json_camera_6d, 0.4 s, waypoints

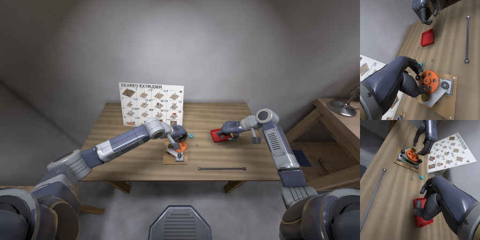R 252 105 702, 0 64 77, -94 -26 22, 11, tips 18 29 106, 18 65 108, 6 43 74, -10 40 66, -21 39 59. L -4 118 698, 0 64 77, -76 50 -41, 39, tips 15 -20 124, 23 -74 125, 6 -74 125, -10 -40 66, -21 -39 59. Base. Head 0 50. Camera 733, 0 -64 -77
{"right": {"position": [0.252, 0.105, 0.702], "rotation": [-0.336, 0.725, -0.601, -0.942, -0.258, 0.215], "gripper": 0.011, "thumb": [0.018, 0.029, 0.106], "index": [0.018, 0.065, 0.108], "middle": [0.006, 0.043, 0.074], "ring": [-0.010, 0.040, 0.066], "little": [-0.021, 0.039, 0.059]}, "left": {"position": [-0.004, 0.118, 0.698], "rotation": [0.648, 0.582, -0.492, -0.762, 0.498, -0.415], "gripper": 0.039, "thumb": [0.015, -0.020, 0.124], "index": [0.023, -0.074, 0.125], "middle": [0.006, -0.074, 0.125], "ring": [-0.010, -0.040, 0.066], "little": [-0.021, -0.039, 0.059]}, "base": [0.000, 0.000, 0.000], "head": [0.000, 0.873]}

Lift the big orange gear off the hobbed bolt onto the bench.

{"right": {"position": [0.252, 0.105, 0.702], "rotation": [-0.336, 0.725, -0.601, -0.942, -0.258, 0.215], "gripper": 0.011, "thumb": [0.018, 0.028, 0.107], "index": [0.018, 0.065, 0.108], "middle": [0.006, 0.043, 0.074], "ring": [-0.010, 0.040, 0.066], "little": [-0.021, 0.039, 0.060]}, "left": {"position": [-0.004, 0.140, 0.725], "rotation": [0.648, 0.582, -0.492, -0.762, 0.497, -0.415], "gripper": 0.039, "thumb": [0.015, -0.020, 0.124], "index": [0.023, -0.074, 0.125], "middle": [0.006, -0.073, 0.125], "ring": [-0.010, -0.040, 0.066], "little": [-0.021, -0.040, 0.059]}, "base": [0.000, 0.000, 0.000], "head": [0.000, 0.873]}
